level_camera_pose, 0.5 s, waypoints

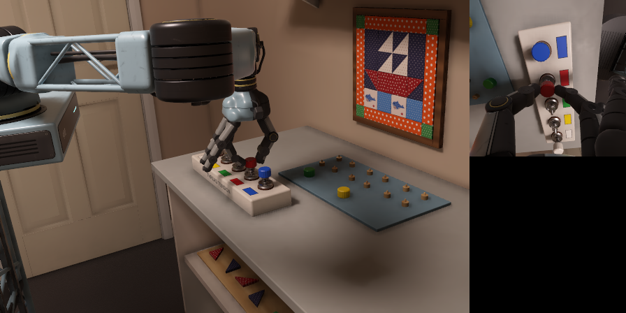R 2 438 1174, 0 100 0, -97 0 -25, 24, tips 0 -25 175, 30 116 164, 0 22 178, -30 111 168. Base. Camera 541, -3 35 94, 100 8 0
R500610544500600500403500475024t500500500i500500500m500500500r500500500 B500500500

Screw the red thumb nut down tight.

R500610543500600500414500552009t500510497i500486509m500487496r500494504
